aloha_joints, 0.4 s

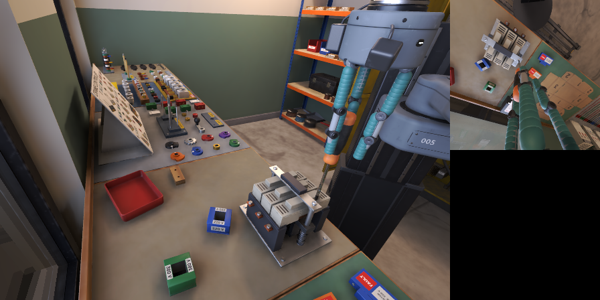R joints -2 60 2 121 -19 69 66, 348 -212 1154, -1 1 -100, -59 81 2, 37. Torso joints 881. Base. Camera 739 -276 1345, -78 -32 -54, -41 91 4
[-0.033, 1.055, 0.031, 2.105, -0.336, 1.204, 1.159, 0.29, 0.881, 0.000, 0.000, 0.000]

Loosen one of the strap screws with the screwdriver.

[-0.109, 1.163, 0.094, 2.024, -0.325, 1.211, 2.093, 0.16, 0.881, 0.000, 0.000, 0.000]
